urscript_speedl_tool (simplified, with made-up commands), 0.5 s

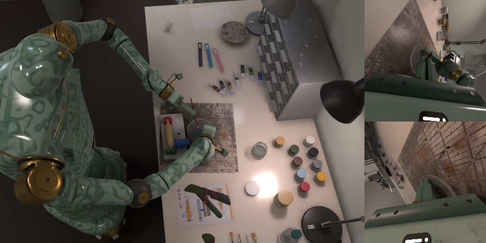R 155 1337 610, 23 67 70, -21 74 -64, 0. L 80 1293 668, 78 43 -45, 14 -82 -56, 4. Base. Camera 1354, 3 90 44, 100 -3 0

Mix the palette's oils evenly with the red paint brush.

right: speedl(in_tool([0.000, 0.000, 0.000, 0.00, 0.00, 0.00]), a=5)
right: rq_move(255)
left: speedl(in_tool([0.020, -0.017, -0.014, 0.00, 0.00, 0.00]), a=5)
left: rq_move(255)
set_base([0.000, 0.000, 0.000])
